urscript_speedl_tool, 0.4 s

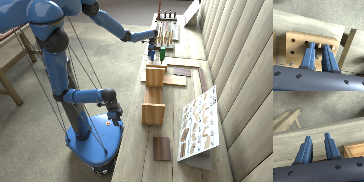R -120 872 634, 11 99 -3, 17 1 98, 30. L 118 936 1483, -15 99 2, 13 0 99, 20. Base. Camera 993, 0 69 72, 100 1 0

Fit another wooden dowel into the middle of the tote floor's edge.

speedl(in_tool([0.000, 0.000, 0.000, 0.00, 0.00, 0.00]), a=5) # right
rq_move(174) # right
speedl(in_tool([0.000, 0.000, 0.000, 0.00, 0.00, 0.00]), a=5) # left
rq_move(254) # left
set_base([0.000, 0.000, 0.000])
